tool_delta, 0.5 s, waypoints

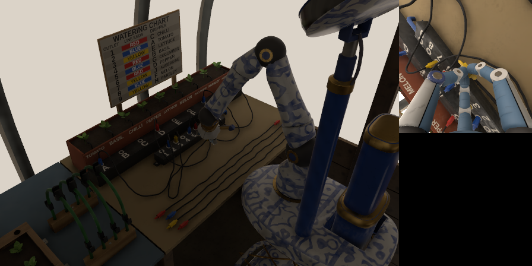R 27 965 1210, 2 82 57, -50 50 -70, 2, tips 0 -3 145, 11 5 146, -11 4 146. Base. Camera 1037, -1 62 79, 100 1 0

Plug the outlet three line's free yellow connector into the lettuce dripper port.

R428465470461479556498t500511493i482491488m518491488 B500500500
